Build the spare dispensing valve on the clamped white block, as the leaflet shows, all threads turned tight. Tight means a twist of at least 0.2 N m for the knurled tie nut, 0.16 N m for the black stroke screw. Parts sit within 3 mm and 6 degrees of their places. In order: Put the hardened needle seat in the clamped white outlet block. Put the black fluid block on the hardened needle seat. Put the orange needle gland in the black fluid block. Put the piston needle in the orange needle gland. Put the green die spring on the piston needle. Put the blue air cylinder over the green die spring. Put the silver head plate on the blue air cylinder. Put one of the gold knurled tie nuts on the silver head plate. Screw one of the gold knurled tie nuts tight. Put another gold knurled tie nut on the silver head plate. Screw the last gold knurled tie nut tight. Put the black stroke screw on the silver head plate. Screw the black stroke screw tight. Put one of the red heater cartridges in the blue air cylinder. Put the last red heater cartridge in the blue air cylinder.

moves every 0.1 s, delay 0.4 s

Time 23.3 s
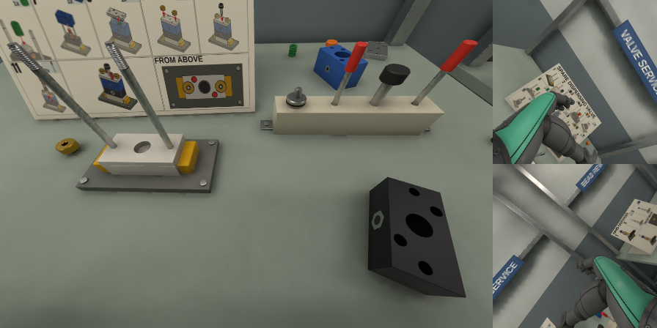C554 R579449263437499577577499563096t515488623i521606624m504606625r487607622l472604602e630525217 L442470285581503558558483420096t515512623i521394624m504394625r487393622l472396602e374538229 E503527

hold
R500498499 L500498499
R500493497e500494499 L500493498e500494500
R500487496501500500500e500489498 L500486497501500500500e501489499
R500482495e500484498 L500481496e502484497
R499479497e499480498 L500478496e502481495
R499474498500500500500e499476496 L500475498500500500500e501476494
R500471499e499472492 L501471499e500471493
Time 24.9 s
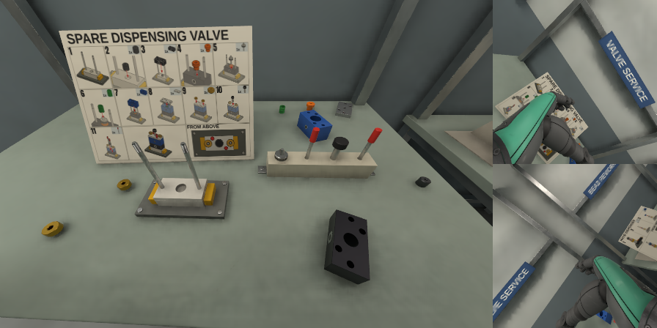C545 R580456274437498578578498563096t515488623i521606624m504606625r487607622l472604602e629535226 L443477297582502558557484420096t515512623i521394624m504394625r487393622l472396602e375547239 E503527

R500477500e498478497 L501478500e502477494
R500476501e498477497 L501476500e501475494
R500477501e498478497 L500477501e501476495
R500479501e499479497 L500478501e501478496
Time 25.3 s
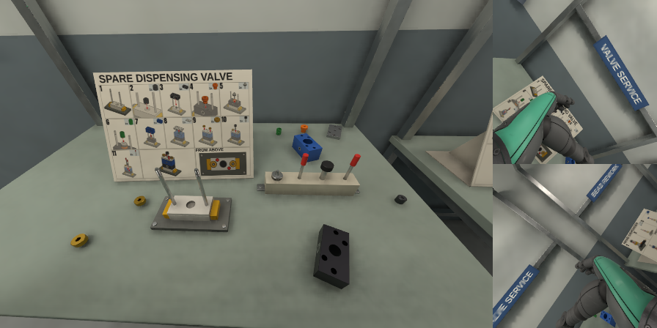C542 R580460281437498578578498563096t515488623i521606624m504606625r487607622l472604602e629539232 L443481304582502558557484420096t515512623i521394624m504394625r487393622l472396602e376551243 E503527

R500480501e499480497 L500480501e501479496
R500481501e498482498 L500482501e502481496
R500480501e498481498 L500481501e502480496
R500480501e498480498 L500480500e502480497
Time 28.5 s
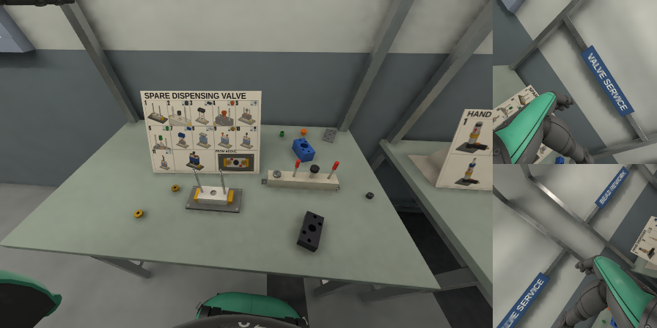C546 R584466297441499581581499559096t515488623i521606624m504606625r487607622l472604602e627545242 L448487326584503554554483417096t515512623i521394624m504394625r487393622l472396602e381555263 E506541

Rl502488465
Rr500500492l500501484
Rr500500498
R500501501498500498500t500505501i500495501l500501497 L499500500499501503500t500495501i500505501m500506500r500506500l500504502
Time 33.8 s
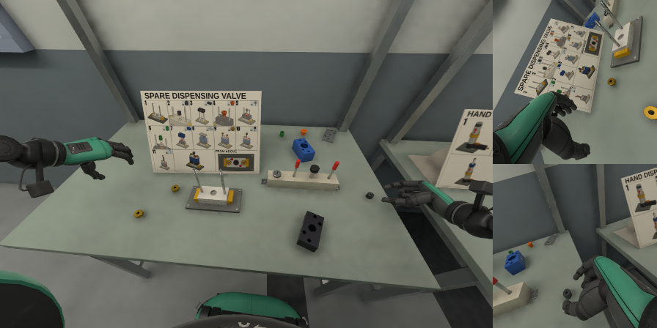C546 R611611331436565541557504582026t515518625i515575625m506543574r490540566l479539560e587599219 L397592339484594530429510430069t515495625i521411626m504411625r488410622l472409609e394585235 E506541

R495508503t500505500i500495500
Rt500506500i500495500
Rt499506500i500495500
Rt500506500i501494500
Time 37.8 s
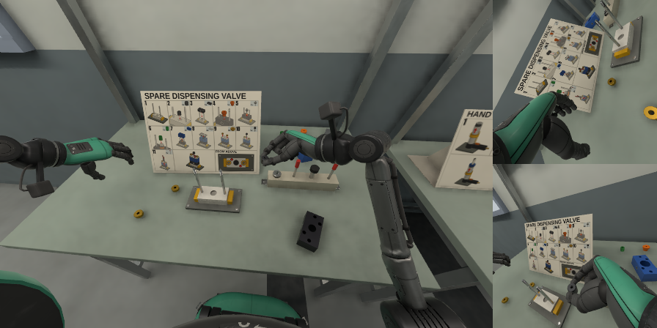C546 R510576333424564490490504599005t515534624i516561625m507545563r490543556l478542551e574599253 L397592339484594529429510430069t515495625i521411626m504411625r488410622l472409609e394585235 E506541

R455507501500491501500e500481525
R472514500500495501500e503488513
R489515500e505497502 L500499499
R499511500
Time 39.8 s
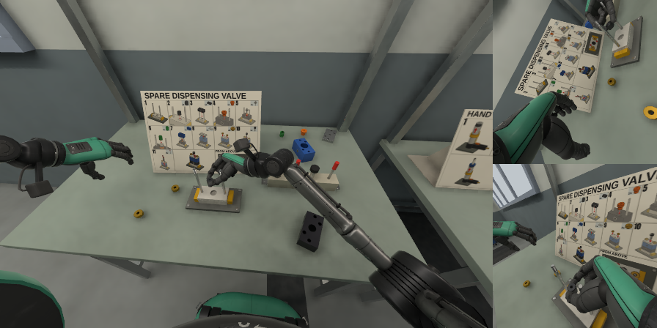C546 R473600332430565471465504594005t517534624i516561625m507545563r490543556l478542551e574593266 L397591339484594530429510430069t515495625i521411626m504411625r488410622l472409609e394585235 E506541

hold
hold
hold
hold
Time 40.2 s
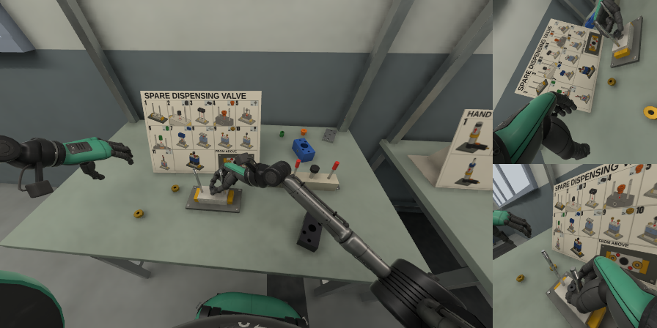C546 R474609332429565471465504594005t516533624i515561625m507545562r490543556l478542551e574595263 L397591339484594530429510430069t515495625i521411626m504411625r488410622l472409609e394585235 E506541

R500498500
hold
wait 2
R500501500
R500503500
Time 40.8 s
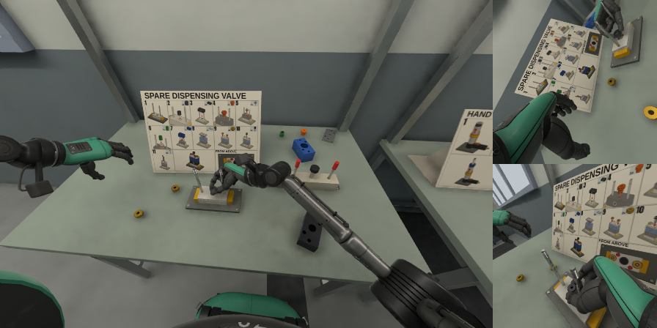C546 R474609332429565471465504594005t516533624i515561625m507545562r490543556l478542551e574595263 L397592339484594530429510430069t515495625i521411626m504411625r488410622l472409609e394585235 E506541

R500505500
R499504500
R499504500
R500503500
R501503500
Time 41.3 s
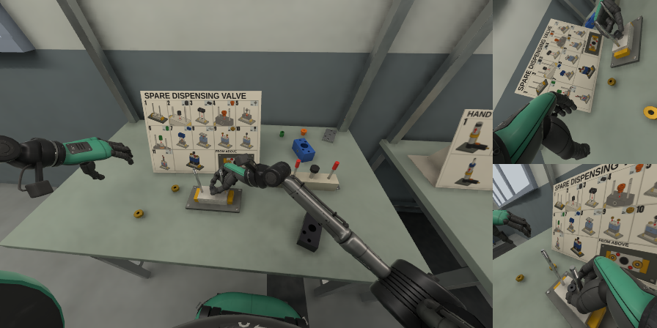C546 R474609332429565471465504594005t516533624i515561625m507545562r490543556l478542551e574595263 L397592339484594530429510430069t515495625i521411626m504411625r488410622l472409609e394585235 E506541

R501502500
R500502500
R500503500
R500503500
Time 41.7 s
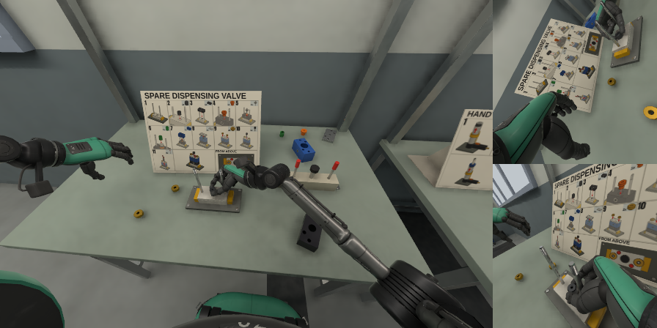C546 R473611332429565471465504594005t516533624i515561625m507545562r490543556l478542551e573595263 L397592339484594530429510430069t515495625i521411626m504411625r488410622l472409609e394585235 E506541

hold
R500500500
hold
hold
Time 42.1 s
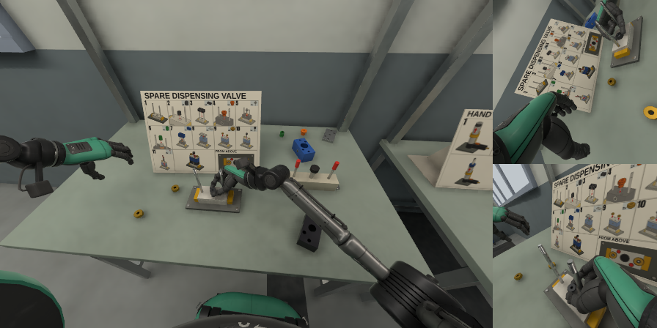C546 R473612332429565471465504594005t516532624i516560625m507545562r490543556l478542551e573595262 L397591339484594530429510430069t515495625i521411626m504411625r488410622l472409609e394585235 E506541

hold
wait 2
R500497500
R500495500
hold
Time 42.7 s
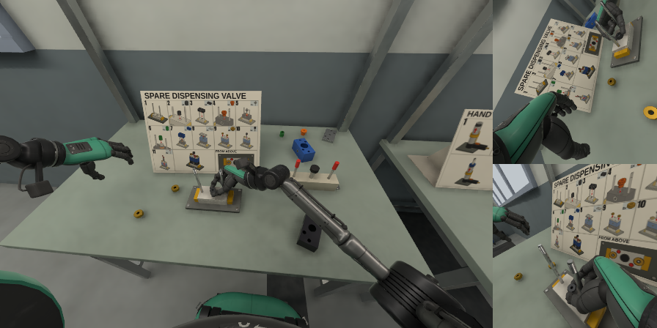C546 R473612332429565471465504594005t516532624i516560625m507545562r490543556l478542551e573595262 L397591339484594530429510430069t515495625i521411626m504411625r488410622l472409609e394585235 E506541

hold
hold
hold
R500501500500499499500
R500502500
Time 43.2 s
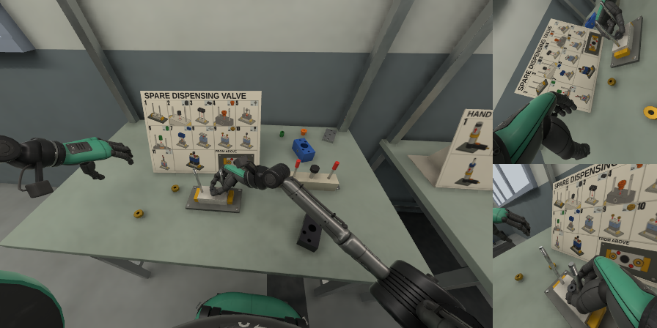C547 R473611332429565471465504594005t516532624i516560625m507545562r490543556l478542551e573595263 L397592339484594530429510430069t515495625i521411626m504411625r488410622l472409609e394585235 E506541

R500502500
R500502500
R500502500
R500503500
R500503500
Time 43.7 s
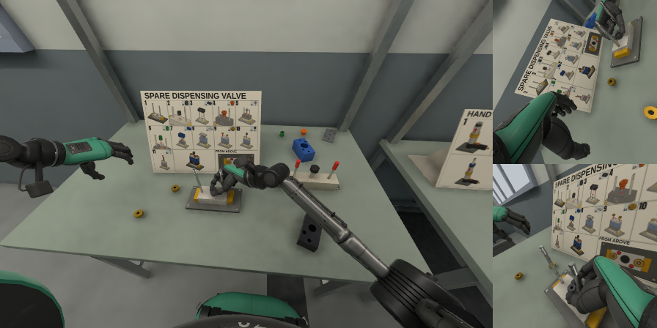C546 R473611333430565471464504593005t516532624i516560625m507545562r490543556l478542551e573595263 L397591339484594530429510430069t515495625i521411626m504411625r488410622l472409609e394585235 E506541

R500500500
hold
hold
hold
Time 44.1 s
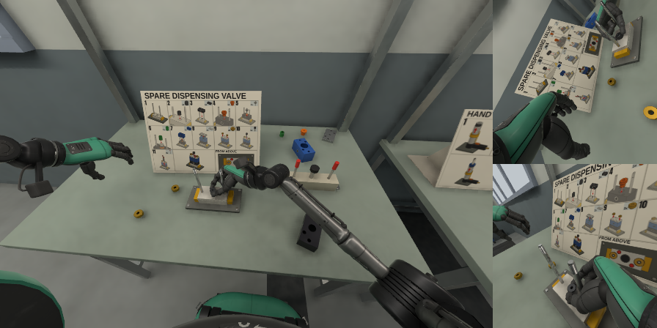C546 R473612333430565471464504593005t516532624i516560625m507545562r490543556l478542551e573595263 L397591339484594530429510430069t515495625i521411626m504411625r488410622l472409609e394585235 E506541

hold
hold
hold
R500497500
R500495500
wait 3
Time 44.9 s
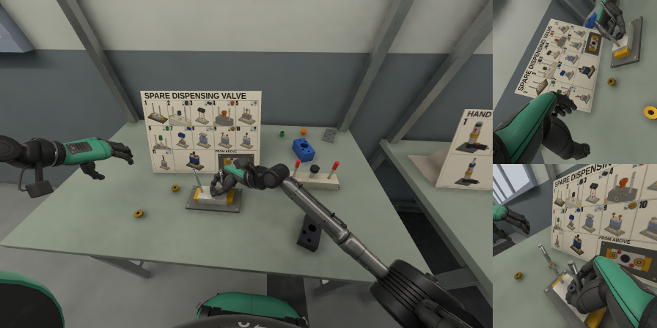C546 R473612333430565471464504593005t516532624i516560625m507545562r490543556l478542551e573595263 L397591339484594530429510430069t515495625i521411626m504411625r488410622l472409609e394585235 E506541

R500500500
R500501501
R500502501t500518494i503484494
R500502501
R500503500
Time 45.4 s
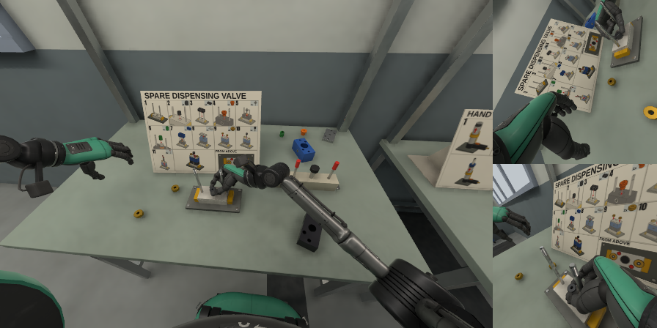C546 R473611332430565471464504593005t516532624i516560625m507545562r490543556l478542551e573595263 L397591339484594530429510430069t515495625i521411626m504411625r488410622l472409609e394585235 E506541

hold
R500503501
R500504501
R500500500
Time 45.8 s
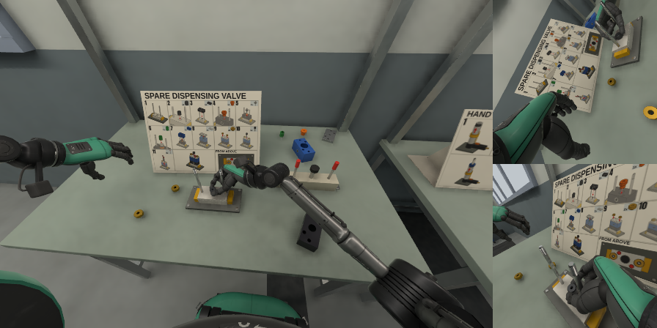C546 R473611333430565471465504593005t515532624i516560625m507545562r490543556l478542551e573595263 L397591339484594530429510430069t515495625i521411626m504411625r488410622l472409609e394585236 E506541

R501499501
R500499501
hold
hold
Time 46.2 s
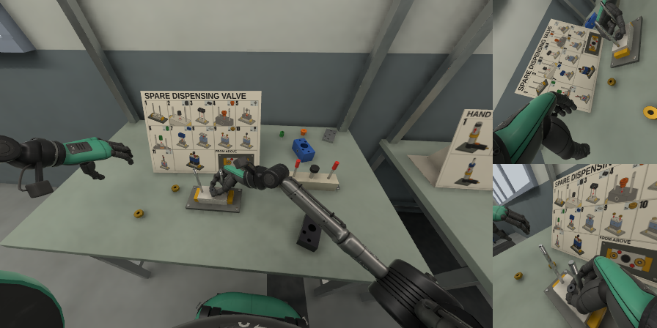C546 R473612333430565471464504593005t515532624i516560625m507545562r490543556l478542551e573595263 L397591339484594530429510430069t515495625i521411626m504411625r488410622l472409609e394585236 E506541

hold
R500497501
R501495501
hold
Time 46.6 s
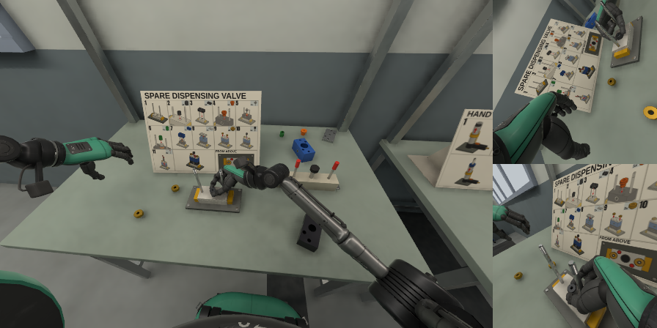C546 R473612333430565471464504593005t515532624i516560625m507545562r490543556l478542551e573595263 L397591339484594530429510430069t515495625i521411626m504411625r488410622l472409609e394585235 E506541

Rt503518495
R500499500
hold
hold
R500500500500501500500
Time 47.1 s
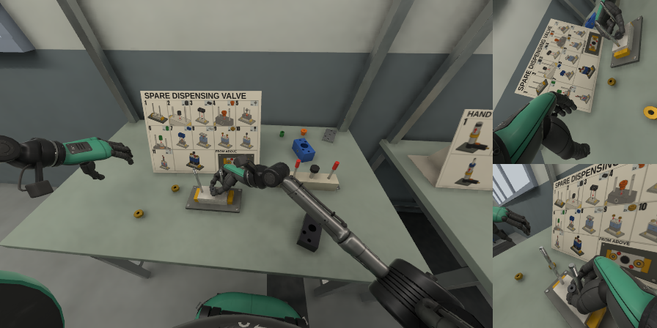C546 R473611333430565471465504593005t514532624i516560625m507545562r490543556l478542551e573595263 L397591339484594530429510430069t515495625i521411626m504411625r488410622l472409609e394585235 E506541

R499501499
R499502499499501500500
R499503500
R500503500
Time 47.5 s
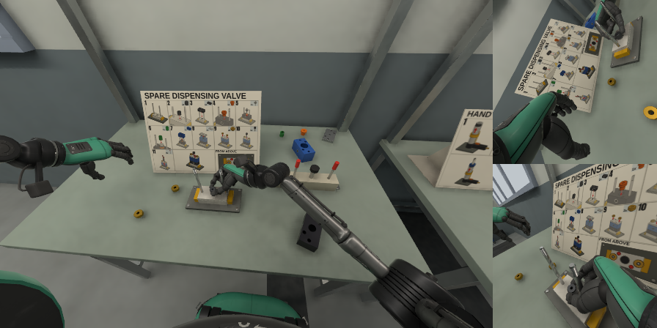C546 R473611333430565471465504593006t515532625i516560625m507545562r490543556l478542551e573595263 L397591339484594530429510430069t515495625i521411626m504411625r488410622l472409609e394585235 E506541

R500503500t502516495i501487496
R500504500t503518494i502486495
R500500500t502519494i502485495
hold
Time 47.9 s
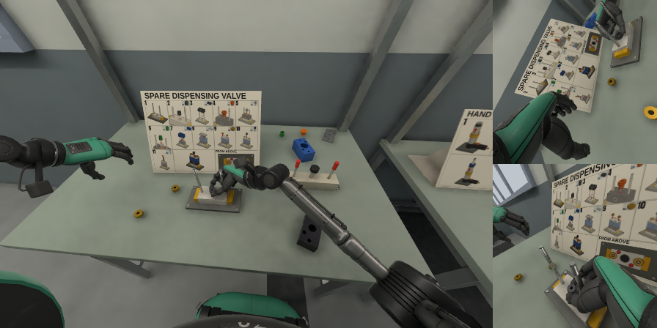C546 R473611332430565472466504594005t515532625i516560625m507545562r490543556l478542551e573595262 L397591339484594530429510430069t515495625i521411626m504411625r488410622l472409609e394585235 E506541

hold
R499499500
hold
hold
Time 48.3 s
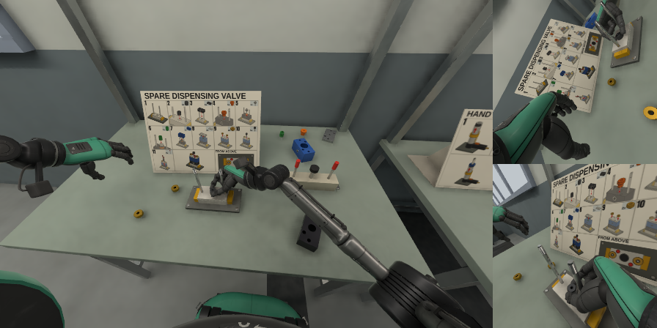C546 R473612333430565471466504594005t517532625i516560625m507545562r490543556l478542551e573595262 L397591339484594530429510430069t515495625i521411626m504411625r488410622l472409609e394585235 E506541

R499497500
R499495500
Ri503483494
Rt501515495i503485495
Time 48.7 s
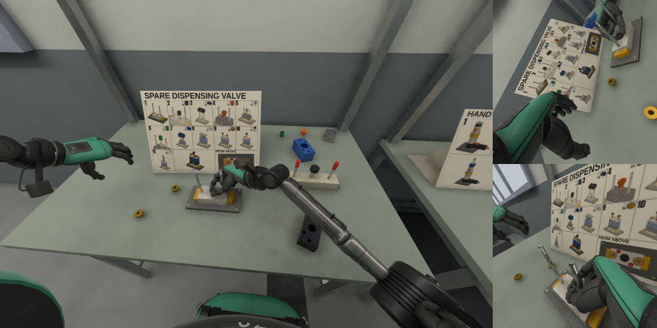C546 R473612332430565471466504594005t516533625i515561625m507545562r490543556l478542551e573595262 L397591339484594530429510430069t515495625i521411626m504411625r488410622l472409609e394585235 E506541

Rt500510497i501490497r500501500
Rt500508498i501492498
hold
R500501500500499500500m500500501
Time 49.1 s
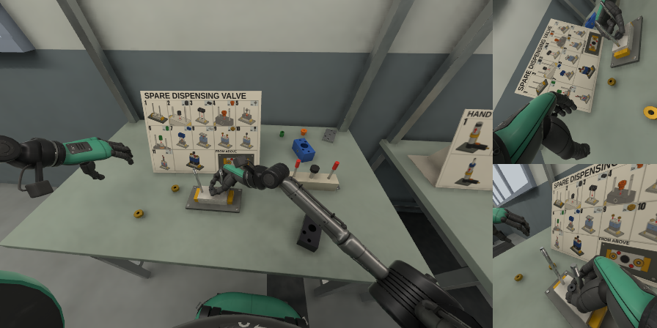C546 R473610332430565472466504594005t516533625i515561625m507545562r490543556l478542551e573595263 L397591339484594530429510430069t515495625i521411626m504411625r488410622l472409609e394585235 E506541

R500502500
R500503500
R500503500
R500503500
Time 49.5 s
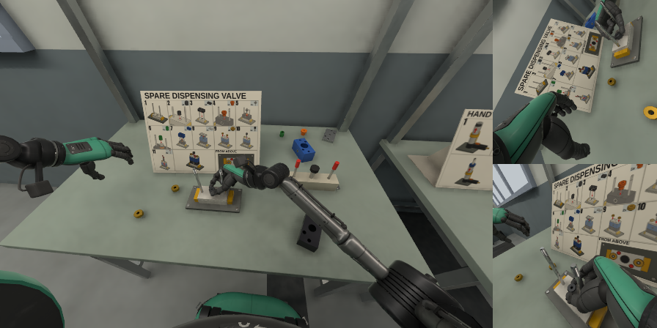C546 R473610332430565472466504594006t515532625i515561626m507545562r490543556l478542551e573595263 L397591339484594530429510430069t515495625i521411626m504411625r488410622l472409609e394585235 E506541

R500503500t500511497i501490497
R500500500t501514496i502488496
Ri502487496
hold
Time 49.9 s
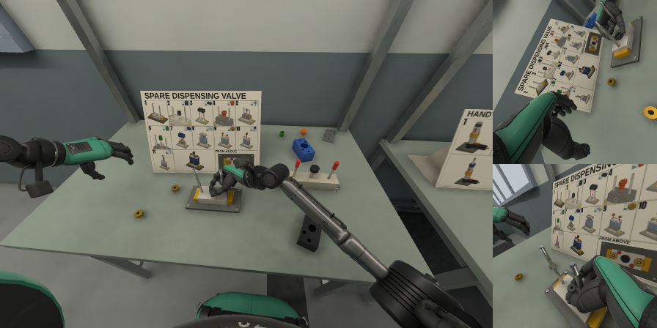C546 R473611332430565471465504594006t516532625i516561626m507545563r490543556l478542551e573595263 L397591339484594530429510430069t515495625i521411626m504411625r488410622l472409609e394585235 E506541

Rm500500499
hold
hold
R500497500t500512497i501490497
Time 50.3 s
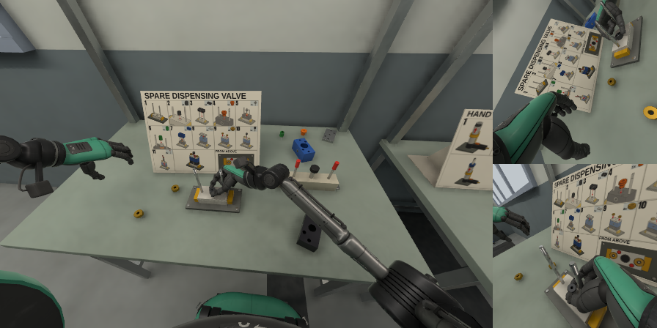C546 R473611332430565471465504594006t516532625i516561625m507545563r490543556l478542551e573595263 L397592339484594530429510430069t515495625i521411626m504411625r488410622l472409609e394585235 E506541

R500495500t500509498i501493498
Rm500500501
Rt501509497
hold
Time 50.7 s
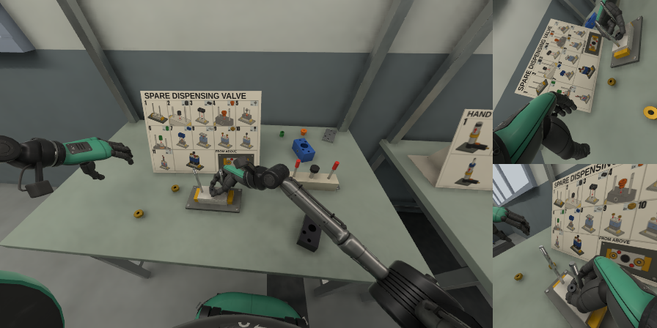C546 R473611332430565471465504594006t516532625i516561625m507545562r490543556l478542551e573595263 L397591339484594530429510430069t515495625i521411626m504411625r488410622l472409609e394585235 E506541

hold
hold
R501501500500500499500
R502503500
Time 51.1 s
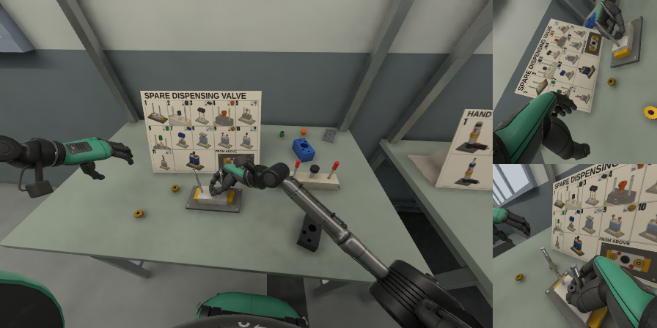C546 R473610332430565471465504594006t515532625i516561626m507545563r490543556l478542551e573595263 L397591339484594530429510430069t515495625i521411626m504411625r488410622l472409609e394585235 E506541

R502503500
R501503500
R500503500501500500500
R500503500
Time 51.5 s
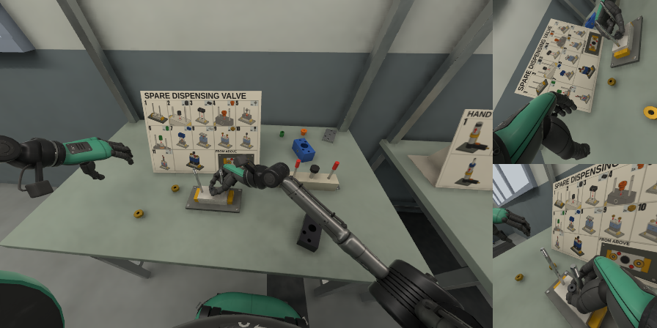C546 R473610332430565471465504594006t515532624i516561626m507545563r490543556l478542551e573595263 L397591339484594530429510430069t515495625i521411626m504411625r488410622l472409609e394585235 E506541

R500504500i501491497r500500501
R500504500t501510498i501490497
R500500500t501512496i501489496r500499500
Rt501514496i501488496r500500499
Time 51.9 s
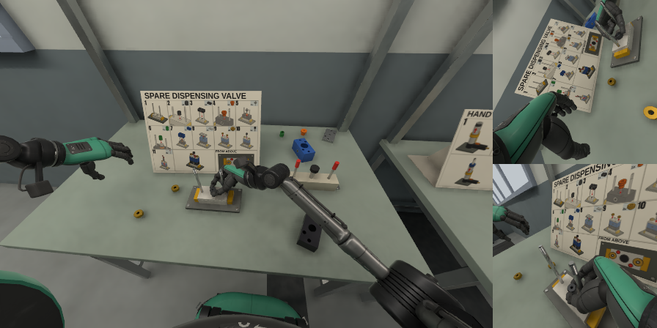C546 R473611332430566471465504594006t515532624i516561626m507545563r490543556l478542551e573595263 L397591339484594530429510430069t515495625i521411626m504411625r488410622l472409609e394585235 E506541

Ri502488496
Rm500500499
hold
hold
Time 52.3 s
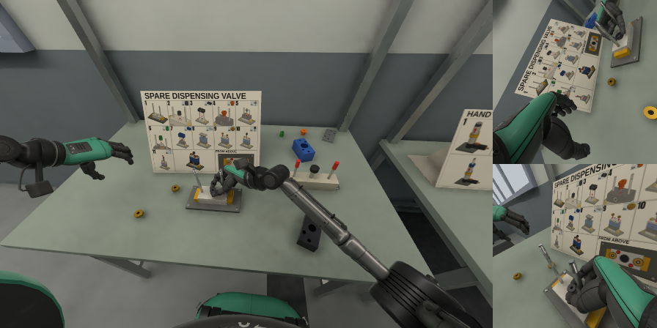C546 R473612333430566472465503594006t516532625i516561625m507545563r490543557l478542551e573595262 L397591339484594530429510430069t515495625i521411626m504411625r488410622l472409609e394585236 E506541

R500497500
R500495500
hold
hold
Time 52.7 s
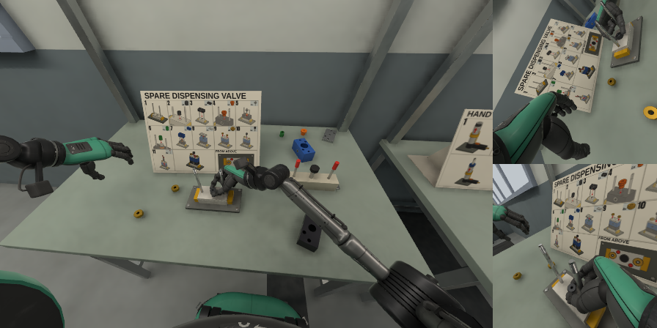C546 R473612332430566472465503594005t516532624i516561625m507545563r490543556l478542551e573595262 L397591339484594530429510430069t515495625i521411626m504411625r488410622l472409609e394585235 E506541

hold
hold
R499501499499499500500
R499502499
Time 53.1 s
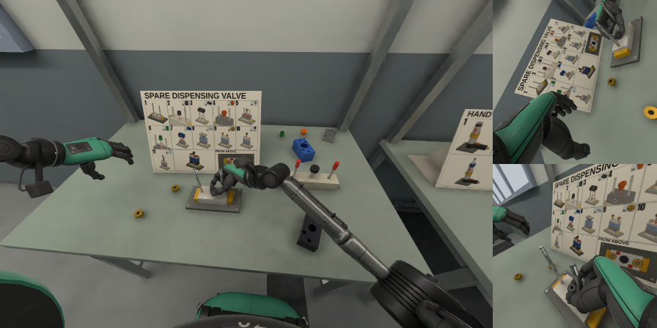C547 R474611332430566472466504594005t516532624i516561625m507545562r490543556l478542551e573595263 L397592339484594530429510430069t515495625i521411626m504411625r488410622l472409609e394585235 E506541

R500502500
R500502500
R500502500
R500503499
R500504499t502514496i502487496
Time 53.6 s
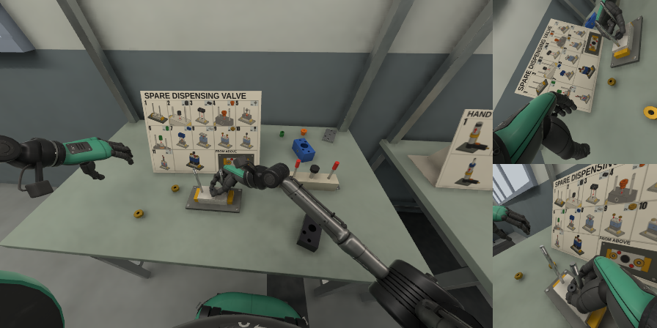C546 R473611332430566471465504593005t516532624i516561625m507545562r490543556l478542551e573595263 L397591339484594530429510430069t515495625i521411626m504411625r488410622l472409609e394585235 E506541

R500500500t502516495i502485495
Rt501518494i502483494
Rt501518494
hold
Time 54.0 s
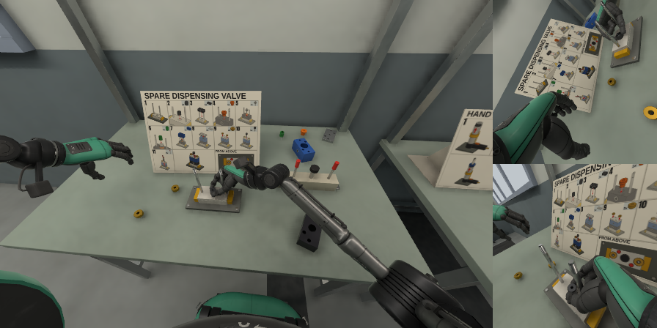C546 R473612332430565471465504593005t516532624i516561625m507545562r490543556l478542551e573595263 L397591339484594530429510430069t515495625i521411626m504411625r488410622l472409609e394585235 E506541

hold
hold
hold
R500498500
